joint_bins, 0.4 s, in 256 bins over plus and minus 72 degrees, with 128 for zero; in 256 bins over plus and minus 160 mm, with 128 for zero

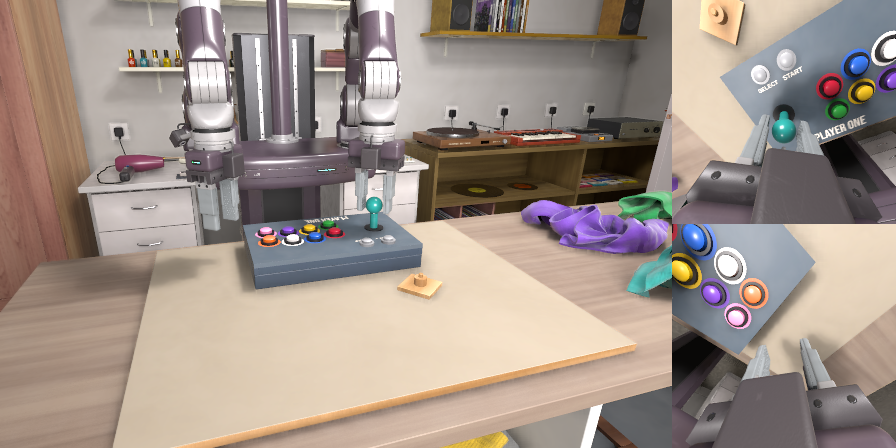R joints 0 1 41 99 0 39 -52, 396 -186 105, 0 0 -100, 79 -62 0, 45. L joints -15 11 27 104 0 38 -23, 405 97 107, -1 0 -100, -61 -79 0, 41. Torso joints 687. Base. Camera 1133 -192 353, -90 26 -34, 28 96 0

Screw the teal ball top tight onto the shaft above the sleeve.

128 128 128 128 128 128 128 121 127 128 128 128 127 128 213 110 128 128 128 128
